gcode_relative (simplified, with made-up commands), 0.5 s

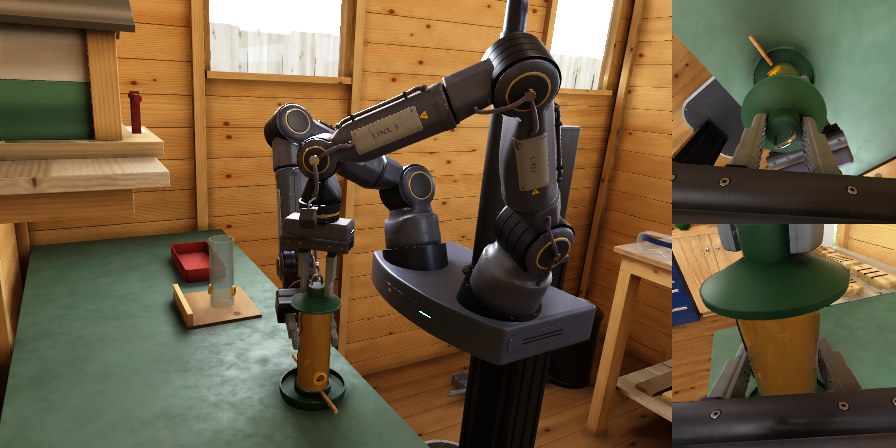R 456 105 107, 24 94 -25, 97 -24 0, 57. L 455 102 205, 0 0 -100, 73 -68 0, 32. Base. Camera 816 827 550, -46 -85 -28, -88 46 5

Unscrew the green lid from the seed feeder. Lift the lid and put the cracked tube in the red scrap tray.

T1 G91 G1 X0.0 Y0.0 Z0.0 A0.0 B0.0 C0.0 S51.8
T2 G91 G1 X-0.1 Y-0.2 Z0.3 A0.0 B0.0 C59.5 S0.0
